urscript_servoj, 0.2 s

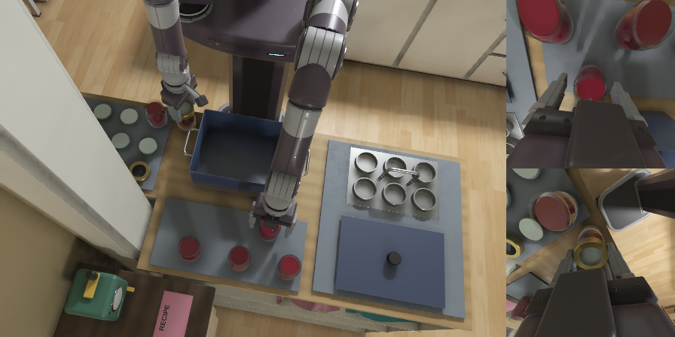R joints -6 17 31 128 5 4 112, 303 -163 88, 0 0 -100, -94 35 0, 59. L joints -6 57 8 75 -1 30 1, 591 137 65, 17 -1 -98, -10 -99 -1, 84. Torso joints 825. Base. Camera 869 96 1080, -39 -3 -92, -18 98 4
servoj([-0.0993, 0.3030, 0.5388, 2.2319, 0.0790, 0.0653, 1.9489]) # right
rq_move(96) # right
servoj([-0.1021, 0.9926, 0.1442, 1.3050, -0.0166, 0.5224, 0.0131]) # left
rq_move(26) # left
set_torso([0.825])
set_base([0.000, 0.000, 0.0000])

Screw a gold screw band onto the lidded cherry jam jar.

servoj([-0.0959, 0.3311, 0.5169, 2.2428, 0.0999, 0.0519, 2.3142]) # right
rq_move(69) # right
servoj([-0.1019, 0.9906, 0.1685, 1.2857, -0.0151, 0.5190, 0.0117]) # left
rq_move(121) # left
set_base([0.000, 0.000, -0.0003])
